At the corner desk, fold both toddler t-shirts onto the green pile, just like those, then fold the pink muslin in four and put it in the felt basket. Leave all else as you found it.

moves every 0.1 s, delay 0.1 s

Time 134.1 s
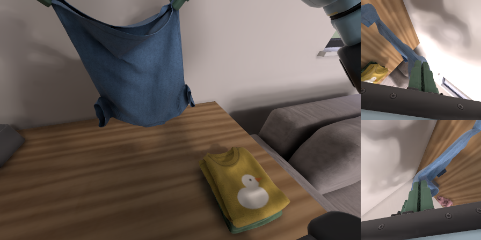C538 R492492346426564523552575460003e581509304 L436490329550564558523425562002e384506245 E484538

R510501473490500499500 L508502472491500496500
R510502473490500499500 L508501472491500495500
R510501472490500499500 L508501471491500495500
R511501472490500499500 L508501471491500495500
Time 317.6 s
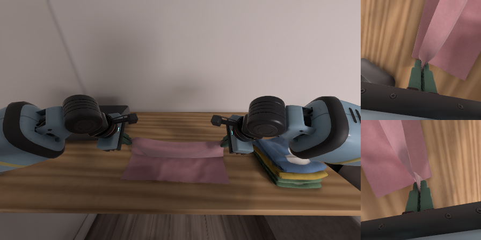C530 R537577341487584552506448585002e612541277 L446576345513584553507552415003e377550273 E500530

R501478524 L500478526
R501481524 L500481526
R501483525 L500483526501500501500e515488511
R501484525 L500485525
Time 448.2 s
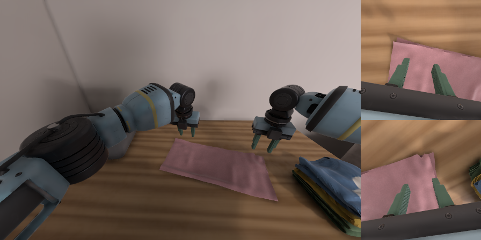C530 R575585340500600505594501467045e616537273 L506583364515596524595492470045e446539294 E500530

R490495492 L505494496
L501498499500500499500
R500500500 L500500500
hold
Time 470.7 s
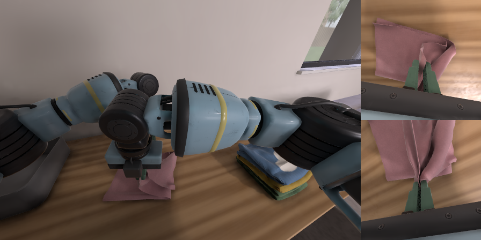C530 R469578306488598517599510509003e552530294 L468576343500600493600500507011e415535292 E500530

hold
hold
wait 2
R488506502500500501500 L488506502501500500500
R477512503499500503500 L477512503
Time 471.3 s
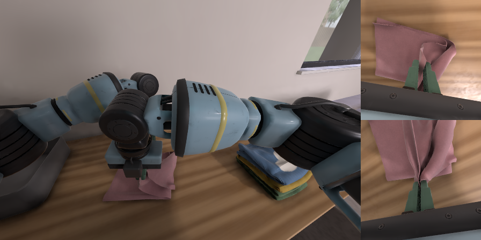C530 R468578306488598517599511509003e550530294 L468576343500600493600500507011e414535292 E500530

R472516503499500503500 L472516504501500500500
R475516504499500503500 L475517504502500500500
R478517503499500503500 L477517503502500500500
R479518503499500504500 L479518502
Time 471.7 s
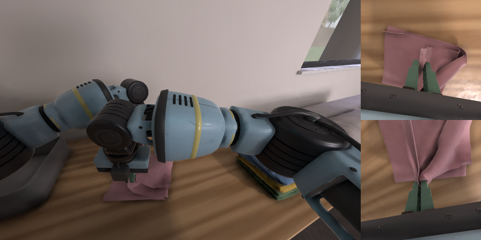C530 R458584307485598515599514509003e544534293 L458582344500600495600500507011e407539290 E500530

R480521502500499504500 L480521502501500500500
R481524502500499503500e487514498 L481525502
R482525502500500503500e488513498 L482527502e488510495
R484525502500500504500e490514498 L484526502e490509495
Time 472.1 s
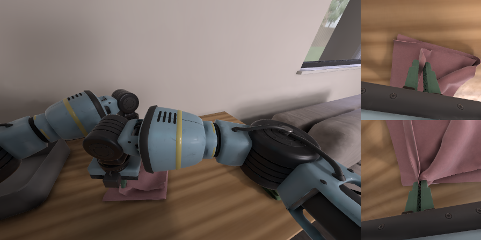C530 R450593308480597514598519509003e537541292 L449591345500600497600500508011e400544288 E500530

R488520502500500504500 L488521501e493508497
R492514501500500503500 L492515501
R496507500 L496508500
R499502500500500501510 L499502500500500500510
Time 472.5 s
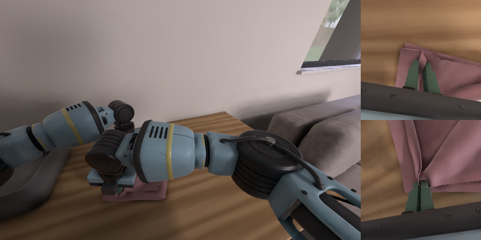C530 R444602308475596514597524509003e534546292 L443601346500600497600500508011e396547286 E500530

R500501500500500500507
R500500500 L500500500
hold
L499499500500500500490
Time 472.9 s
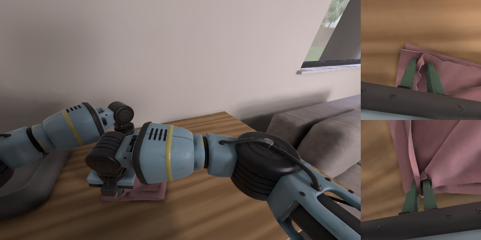C530 R444602309475596514597524509010e534546292 L443601346500600496600500508021e396547286 E500530

hold
hold
hold
hold
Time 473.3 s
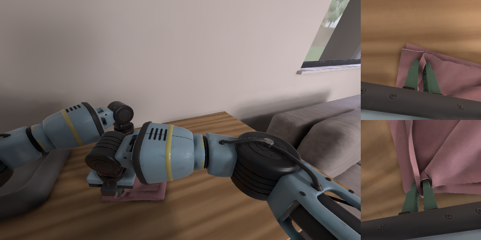C530 R444602309475596514597524509010e534546292 L443601346500600496600500508011e396547286 E500530

hold
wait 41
Re500507500
Re500514500
R500500500500500500510e500516499 L500500500500500500513
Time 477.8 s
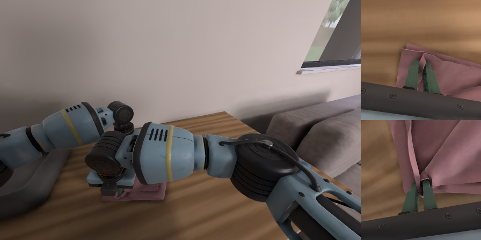C530 R444602308475596514597524509010e534547292 L443601346500600496600500508011e396547286 E500530

R499500500e500510499 L500500500
R498499500e499504499 L499500500
R497500500500500502500e500503500 L497501500500500501500
R494499500500500504500 L494500500500500502500
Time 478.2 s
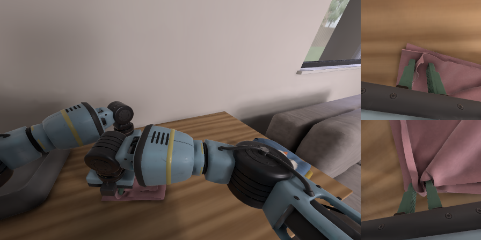C530 R443602308475596514597524509020e533552291 L443601346500600496600500508024e396547286 E500530

R490499500499500505500 L490500499500500502500
R486499499499499505500 L486500499500500502500
R485500499500499505500 L485500499500500502500
R485499499500500505500 L485499499500500503500
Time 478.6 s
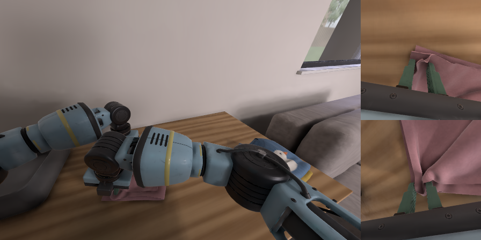C530 R438602308468594513595531510020e533554291 L438601346497600497600503508024e395547285 E500530

R488499499500500505500 L486499499499500503500
R490499499500500506500 L488499499499500502500
R494496500500500505500 L492497499
R497492500500500503503 L494493498500500501503
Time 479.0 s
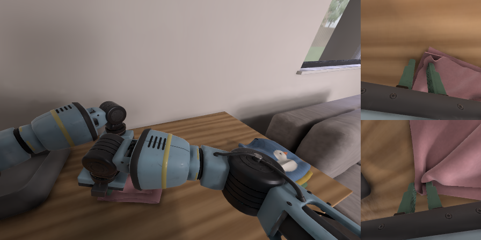C530 R433601308460591512592539510020e531556290 L432600345494600496600506508024e392547284 E500530

R499487500 L496487498
R499482499500499501504 L496481498
R499477499500499502500 L498476498
R500474500e502484502 L499473498
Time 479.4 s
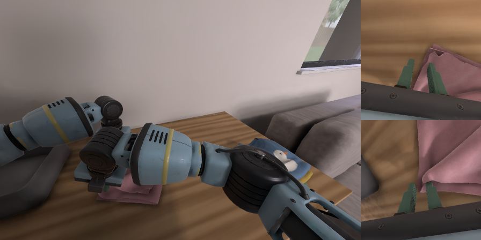C530 R433595308458590512591541511023e532554290 L431594344493600496599507508027e391545283 E500530

R500482500499500501500 L500480499
R500492500
hold
hold
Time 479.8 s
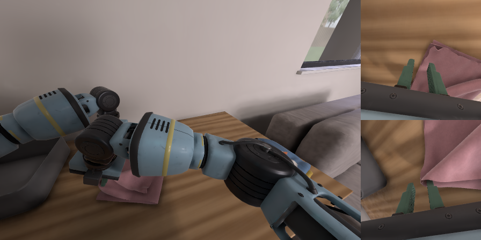C530 R433588308457590511590542510024e532550291 L430587344493600496599507508027e391541283 E500530

L500500500
hold
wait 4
R501500501
hold
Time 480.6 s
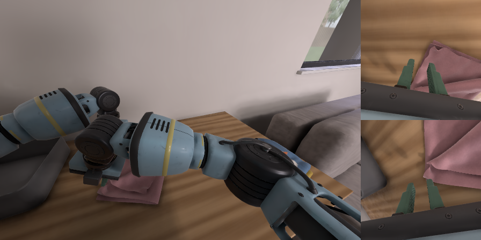C530 R433588308457590511590542510024e532550291 L430587344493600496599507507027e391541283 E500530

R500500500
hold
R500500500500500500503 L500500500500500500504
R509497500502496498500 L498496499501503499500e495495496
R521493499503490496504 L496491497501508498505
R528490499504487495500 L496488494501511497500
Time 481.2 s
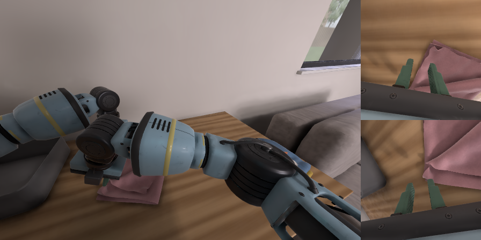C530 R434588308458590511590541513027e533549291 L430587344494600496600507506031e390540282 E500530

R529490500504486495503 L498489493501511497503
R529490500504486494500 L499491493501511497500
R530491500504486494503 L500492492501512496500
R530492500503486494500 L502493491501512496500
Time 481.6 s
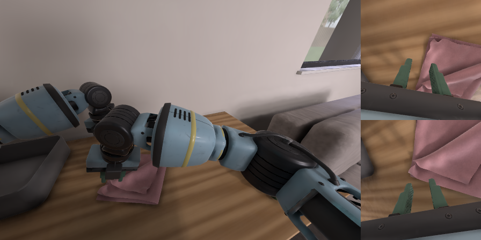C530 R447584308463592509588532534032e543547294 L429582341498600499599502489036e386539280 E500530

R530492500503486494500 L503494490501511497505
R530493500504486494500e521491502 L504496490501511497500
R530494501504486494505e523491501 L504497489501512497500
R531496501504486494500e522493501 L505499489501512498500
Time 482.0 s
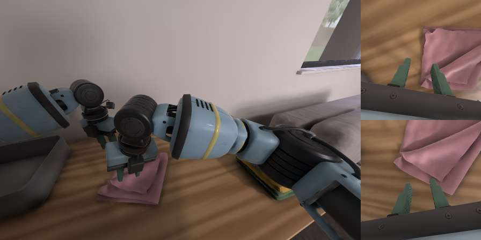C530 R460580308469595507581523553035e552544295 L430580337503600501596498472041e382539277 E500530

R531497501504486494500e521496501 L507500489501511499500
R531498502503486495500e523498500 L510501488500511500500
R531497502502485497505e524499499 L512501487500511501503
R532498502502485497500e526500498 L516502485500511501500
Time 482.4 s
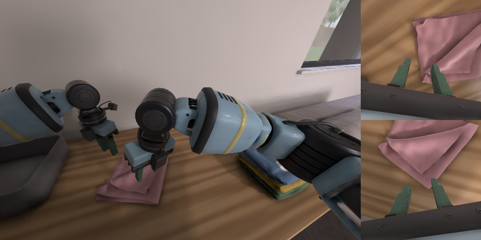C530 R473578308475597507570513571040e562541295 L433579332505600502590497456041e379540275 E500530

R532499502502485497500e527501497 L518504484500511500500
R532499502502485497500 L521505483500512500500
R533499502501485497505 L523505483500512500500
R533499502501485497500 L526506482500511500500
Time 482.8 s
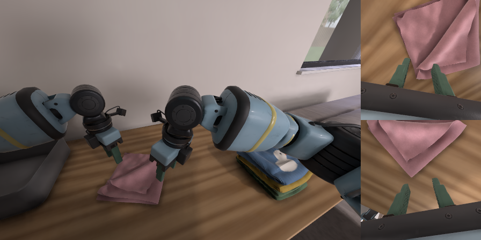C530 R488578309478597505552508585045e574542294 L441581325504600502581498441044e380540275 E500530

R533499503502485497500 L528507481500511500503e509499507
R533499503502485497500 L530508480500511501500
R533500503502485497505 L531509479500511500500
R533500503502485497500e525500491 L533511478500511500500
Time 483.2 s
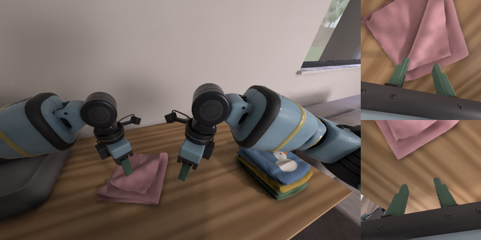C530 R504577311481598502529503596055e587544291 L454585316503600502568499427047e386541280 E500530

R533500503502486497500e525499490 L533512478500511500500
R524499503501490498500e516498493 L524508484500508500500
R510500501 L510503494
R501500500500499499500 L502501499500501500500
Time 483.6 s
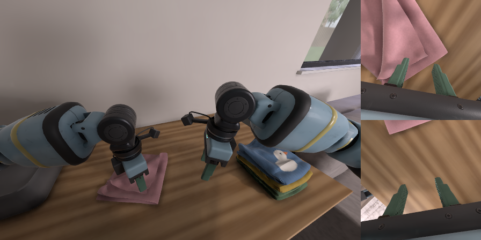C530 R515577312484599501512501599055e594543288 L465588308503600501558499419047e390542283 E500530

hold
hold
hold
hold
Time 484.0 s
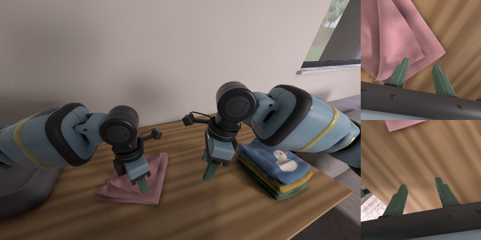C530 R515577312485599501511501599055e594543288 L466589308503600501557499418047e391542283 E500530

L500500501
hold
hold
L500508502
L499516503499500501500
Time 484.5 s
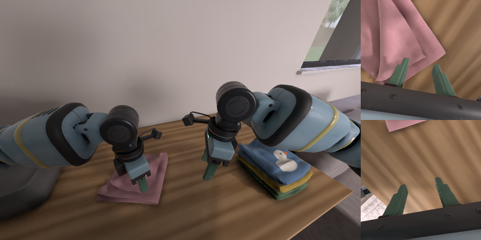C530 R515577312485599501511501599055e594543288 L466589308503600501557499418047e391542284 E500530

L499519504499500502500
L500517504
L500515503500500501500
L499513501500500502500
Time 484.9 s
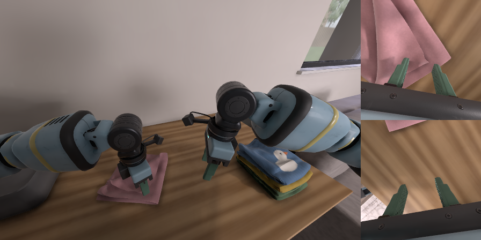C530 R515577312485599501511501599055e594543288 L466596310502600500557499418047e392546284 E500530

L500510500
L501508500
L500507500
L500507500
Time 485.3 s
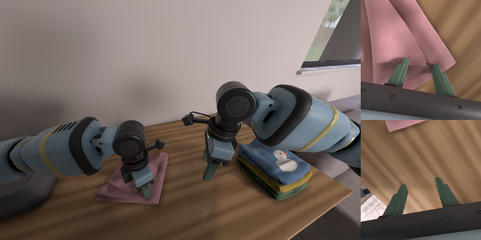C530 R515577312485599501511501599055e594543288 L466601310500600500557500418047e393549285 E500530

L500505500e500499500
L500503500500500500497
hold
hold
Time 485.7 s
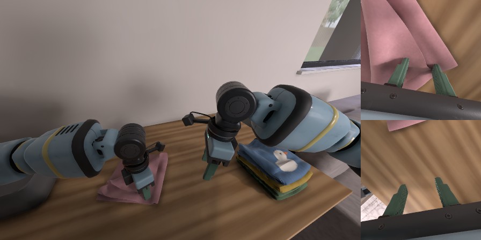C530 R515577312485599501511501599055e594543288 L466603310500600501557501418044e393549285 E500530

hold
hold
L501502498499500500495
L502502496499500500490
L503501495500500500490
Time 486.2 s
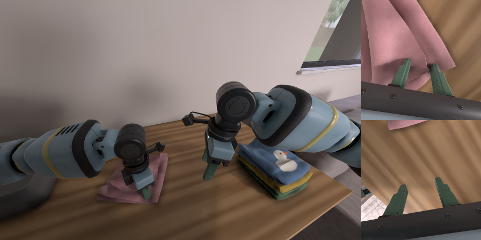C530 R515577312485599501511501599055e594543288 L466603310500600500557500418034e393549285 E500530

L504502495500500500490
L504502495
L503501496499500499492
L502501496
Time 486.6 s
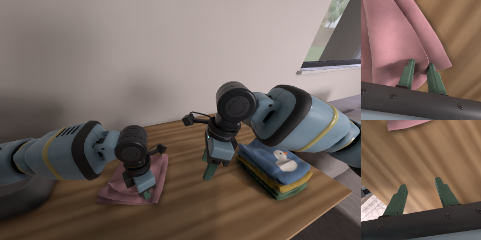C530 R515577312485599501511501599055e594543288 L467603308500600500557501418019e394549285 E500530

L502502496500500500494
L502502496
L502501497499500500495
L502502498
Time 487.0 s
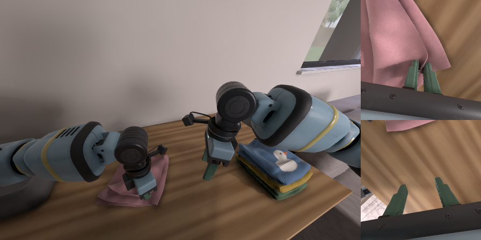C530 R515577312485599501511501599055e594543288 L468603307500600501557501418006e394549285 E500530

L501502498500500500503
hold
hold
hold
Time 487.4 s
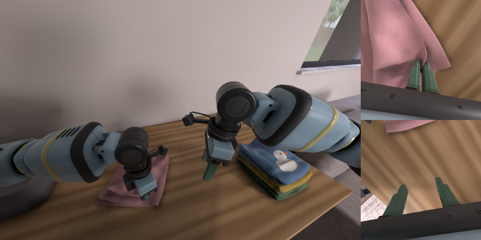C530 R515577312485599501511501599055e594543288 L468603306500600501557501418006e394549285 E500530

L500501500499500500495
hold
L501502499
hold
hold
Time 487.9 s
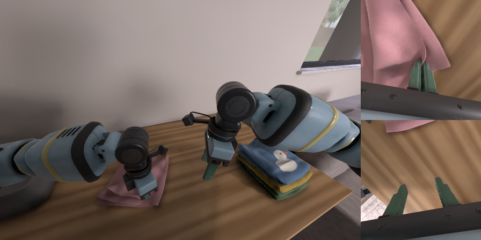C530 R515577312485599501511501599055e594543288 L468603306500600500557500418003e394549285 E500530

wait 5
L499496501
L498490502
L498487503
L498487504
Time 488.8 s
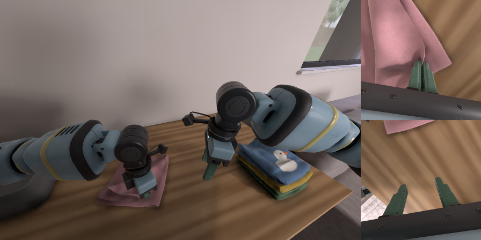C530 R515577312485599501511501599055e594543288 L468601307500600500557500418003e394548285 E500530

L498487504
L498488503
L498492502
hold
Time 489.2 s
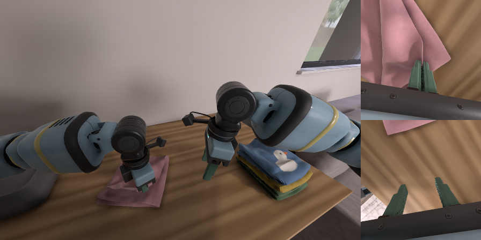C530 R515577312485599501511501599055e594543288 L467595308500600500557500418003e394545285 E500530

L500500500
hold
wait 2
L495493507501500500500
L490486513502500500500
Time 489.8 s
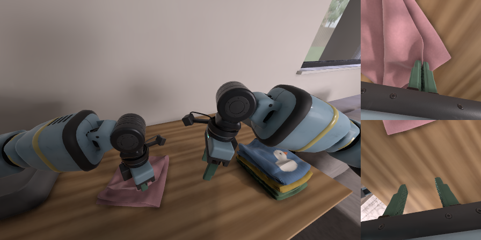C530 R515577312485599501511501599055e594543288 L467594308500600500557500418003e394545285 E500530

L487484516503500500500
L486487517503500500500e492491495
L485491518502500500500e492493495
L484494518502500500500e494496496
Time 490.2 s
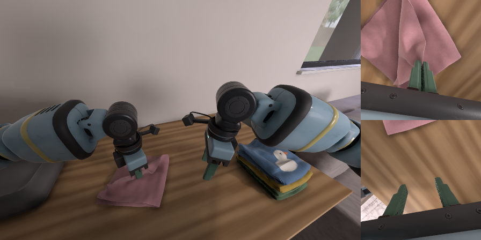C530 R515577312485599501511501599055e594543288 L461588316500600504557503418003e391542283 E500530

L482498519503500501500
L480500521503500501500
L479501522502500501500
L479502522502500501500
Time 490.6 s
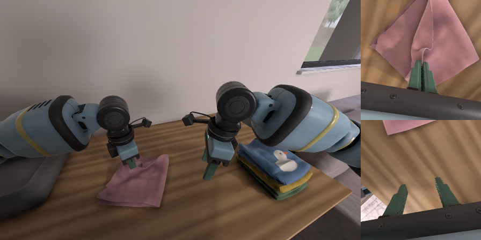C530 R515577312485599501511501599055e594543288 L453587324499600507557506418003e388541281 E500530

L480503521503500501500
L483504519
L486505516501500501500
L489507514501500501500
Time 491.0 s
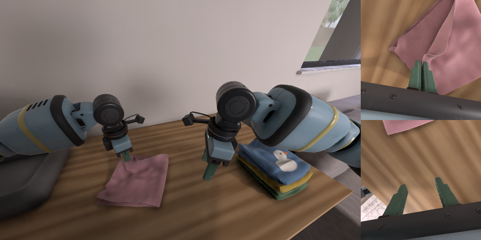C530 R515577312485599501511501599055e594543288 L445588333498600510557509418003e386542280 E500530

L491510512
L492513511
L493515510
L495516508e501504501
